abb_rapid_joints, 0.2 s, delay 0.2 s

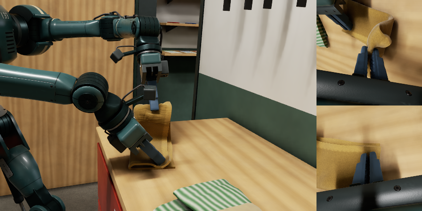R joints 81 14 -90 45 -79 42 -23, 710 -39 905, 46 50 -73, 73 -68 -1, 4. L joints 95 19 -93 62 96 -65 -106, 648 59 988, 31 -32 -89, -45 78 -43, 8. Torso joints 368. Camera 958 -566 1186, -42 87 -27, 90 44 4
T_ROB_R: MoveAbsJ [81.2,13.8,-89.5,45.3,-79.0,42.2,-23.1], vmax, fine, tool0;
T_ROB_R: g_MoveTo 4.3;
T_ROB_L: MoveAbsJ [94.7,19.1,-92.8,61.5,95.9,-64.6,-106.3], vmax, fine, tool0;
T_ROB_L: g_MoveTo 7.6;
Set_torso [368.0];

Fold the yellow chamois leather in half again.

T_ROB_R: MoveAbsJ [80.8,13.4,-89.6,44.5,-78.8,42.6,-23.6], vmax, fine, tool0;
T_ROB_R: g_MoveTo 7.1;
T_ROB_L: MoveAbsJ [90.7,9.9,-90.1,48.6,96.5,-61.8,-114.1], vmax, fine, tool0;
T_ROB_L: g_MoveTo 4.5;
